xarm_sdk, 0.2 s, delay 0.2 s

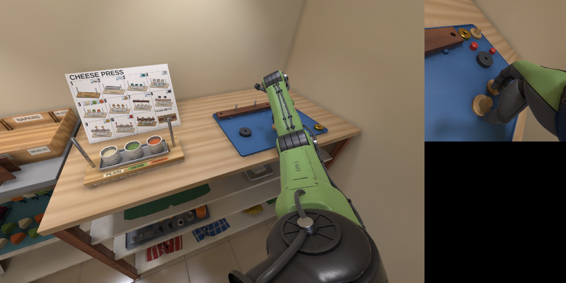R 435 -714 925, -12 1 -99, -8 -100 0, 51, tips 15 14 125, 24 80 126, 6 80 126, -10 40 66. Base. Head -38 41. Camera 116 -52 1352, 59 -46 -66, -61 -79 0
arm.set_servo_cartesian([435.1, -713.8, 924.9, -180.0, 7.0, -4.8])
arm.set_gripper_position(455)
arm.move_thumb(15.4, 13.7, 124.7)
arm.move_index(23.8, 79.8, 125.9)
arm.move_middle(6.1, 80.4, 125.6)
arm.move_ring(-9.9, 39.9, 65.9)
base.move(0.0, 0.0, 0.0)
head.move(-37.9, 41.3)

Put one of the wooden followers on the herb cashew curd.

arm.set_servo_cartesian([435.3, -712.6, 902.5, -179.9, 7.1, -6.2])
arm.set_gripper_position(334)
arm.move_thumb(15.5, 19.0, 124.7)
arm.move_index(23.8, 71.1, 126.0)
arm.move_middle(6.1, 74.6, 125.5)
arm.move_ring(-9.9, 39.9, 66.0)
head.move(-37.7, 41.3)
